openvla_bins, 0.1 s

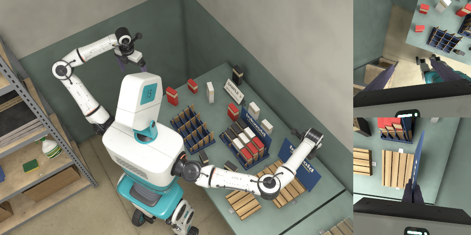R 591 222 1647, 6 54 84, 86 -46 24, 3. L -211 -218 1702, 8 53 84, 85 41 -34, 128. Base. Camera 1716, -8 -53 -84

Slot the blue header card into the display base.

125 116 115 128 128 128 0 128 128 128 128 128 128 255 128 128 128
